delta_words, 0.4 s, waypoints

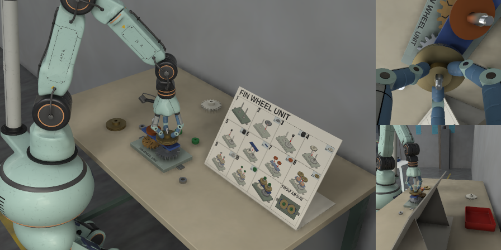R -66 923 1407, -1 100 0, 78 0 63, 28, tips 0 -21 146, 20 11 146, -20 11 146. Base. Camera 1883, 0 54 84, 100 -1 0

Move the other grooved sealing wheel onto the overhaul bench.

R up 38 tipaway 0 close 15t500515493i482490491m520489490 B500500500
